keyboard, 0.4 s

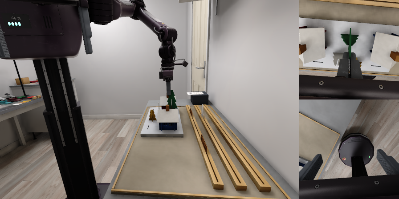R -166 -29 253, 0 100 0, -89 0 -45, 110. L 90 179 742, 0 100 0, -13 0 -99, 2. Base. Camera 349, -2 27 96, 100 7 0

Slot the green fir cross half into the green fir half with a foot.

L> f22 x2
